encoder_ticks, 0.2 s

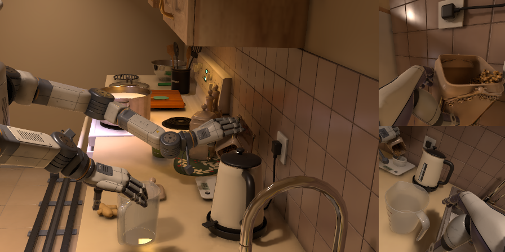R joints -50 116 36 137 -146 39 -80, 474 -181 168, 15 30 -94, 98 11 19, 96, tips 15 -12 123, 21 106 124, 4 106 125, -13 107 122, -28 104 102. L joints 69 34 -88 69 -37 -58 68, 811 314 176, 70 67 -25, -64 43 -64, 90, tips 21 1 124, 20 -108 122, 6 -98 126, -13 -99 123, -27 -96 106. Torso joints 777. Base. Camera 580 -1240 704, 5 95 -30, 100 -5 4
1475,3372,2459,3608,382,2493,1137,96,15,-12,123,21,106,124,4,106,125,-13,107,122,-28,104,102,2828,2438,1046,2829,1628,1383,2827,90,21,1,124,20,-108,122,6,-98,126,-13,-99,123,-27,-96,106,777,0,0,2048

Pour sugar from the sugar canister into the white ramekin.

1477,3367,2457,3612,380,2494,1135,96,15,-12,123,21,106,124,4,106,125,-13,107,122,-28,104,102,2828,2440,1046,2836,1623,1377,2825,75,18,-43,118,21,-94,126,4,-83,125,-13,-99,123,-28,-98,105,777,0,0,2048
